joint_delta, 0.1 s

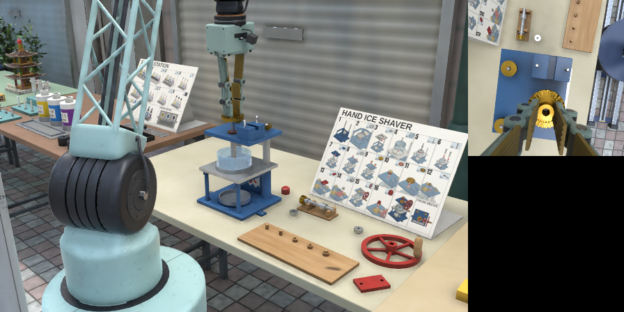R joints 66 22 108 0 50 -65, 306 -614 316, 0 0 -100, 1 100 0, 25. Torso joints 31. Base. Camera -679 415 686, 65 -68 -35, -73 -68 -3

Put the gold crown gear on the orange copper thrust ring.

R500502503500495500475 B500500500
